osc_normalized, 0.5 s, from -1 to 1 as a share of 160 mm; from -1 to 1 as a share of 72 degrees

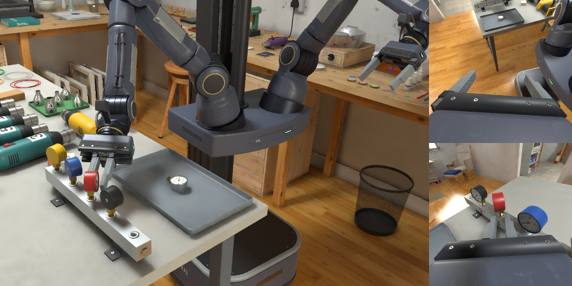R 326 -686 73, 71 -60 -37, -64 -77 0, 17. L 463 64 215, -14 -74 -66, -96 27 -11, 110. Camera 1061 -972 545, -70 56 -44, 61 79 5

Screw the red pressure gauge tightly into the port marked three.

[-0.013, -0.010, 0.013, 0.004, 0.002, 0.016, 0.69, 0.000, -0.001, 0.000, 0.000, 0.000, 0.000, -1.00]
